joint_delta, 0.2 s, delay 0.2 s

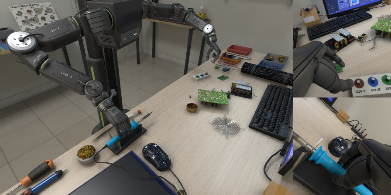R joints 104 110 -139 121 7 -26 76, 379 -456 47, 26 -1 -97, 95 -19 26, 16, tips 12 23 104, 17 51 105, 3 51 105, -10 51 103, -23 47 92. L joints 76 67 -94 89 118 -35 -4, 545 277 107, -14 -48 -87, -96 27 0, 18, tips 13 -18 104, 13 -60 106, 5 -37 62, -8 -34 56, -18 -33 50. Torso joints 669. Base. Camera 689 -849 553, -39 72 -57, 88 48 -1

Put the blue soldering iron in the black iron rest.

R500499500500500500500501t500499500i500501500m500501500r500501500l500501500 L500500500500500500500501t500500500i500500500m499500500r500500499l500500500
